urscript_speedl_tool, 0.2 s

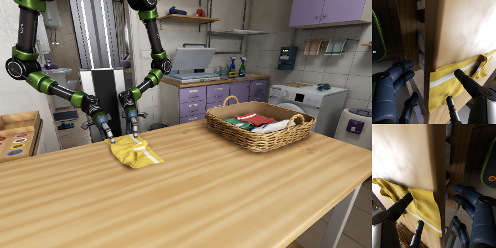R -338 396 782, 45 81 -37, -43 56 71, 80, tips 0 -50 146, 12 47 146, -12 47 146. L -253 397 838, 16 82 -55, 43 -56 -71, 79, tips 0 50 145, 12 -47 147, -12 -47 147. Base. Camera 1263, 0 36 93, 100 0 0

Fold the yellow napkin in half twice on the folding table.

speedl(in_tool([0.002, 0.010, 0.007, 0.20, 0.00, -0.03]), a=5) # right
rq_move(100) # right
set_thumb([0.000, 0.000, 0.000]) # right
set_index([0.000, 0.000, 0.000]) # right
set_middle([0.000, 0.000, 0.000]) # right
speedl(in_tool([0.003, -0.011, 0.003, -0.19, -0.02, 0.02]), a=5) # left
rq_move(101) # left
set_thumb([0.000, -0.006, -0.001]) # left
set_index([0.000, 0.000, 0.000]) # left
set_middle([0.000, 0.000, 0.000]) # left
set_base([0.000, 0.000, 0.00])
